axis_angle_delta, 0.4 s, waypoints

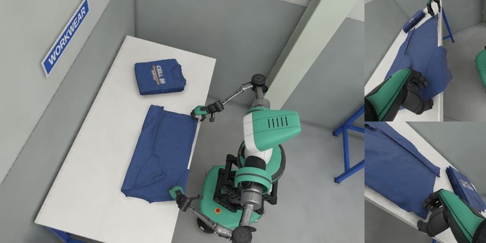R 433 -256 849, 0 0 -100, 100 -1 0, 36, tips 15 21 124, 21 72 125, 4 73 125, -12 73 122, -28 75 109. L 430 311 847, -1 1 -100, -53 85 1, 36, tips 15 -21 124, 21 -72 126, 4 -73 125, -12 -73 121, -28 -75 109. Base. Camera 477 905 2623, 3 -53 -85, -96 -24 12

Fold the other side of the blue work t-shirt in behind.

right position: 0.1 0.0 -1.2; rotation: 0.12 -0.95 0.28 0.3; gripper: 3.6; thumb: 0.0 0.0 0.0; index: 0.0 0.0 0.0; middle: 0.0 0.0 0.0; ring: 0.0 0.0 0.0; little: 0.0 0.0 0.0
left position: 0.1 0.1 -1.2; rotation: 0.54 -0.74 -0.39 0.1; gripper: 3.6; thumb: 0.0 0.0 0.0; index: 0.0 0.0 0.0; middle: 0.0 0.0 0.0; ring: 0.0 0.0 0.0; little: 0.0 0.0 0.0
base: 0.0 0.0 0.0
